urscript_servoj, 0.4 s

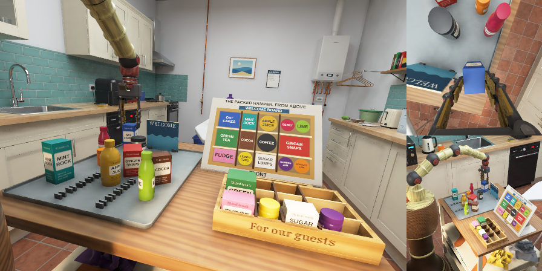R joints -12 58 15 47 0 59 -6, 816 165 122, 0 0 -100, -30 95 0, 53. Torso joints 361. Base. Camera 39 -360 288, 95 22 -22, 24 -97 7
servoj([-0.2050, 1.0156, 0.2545, 0.8271, 0.0037, 1.0357, -0.0990])
rq_move(152)
set_torso([0.361])
set_base([0.000, 0.000, 0.0000])

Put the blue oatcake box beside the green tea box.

servoj([-0.2050, 1.0115, 0.2537, 0.8291, 0.0033, 1.0392, -0.0986])
rq_move(164)
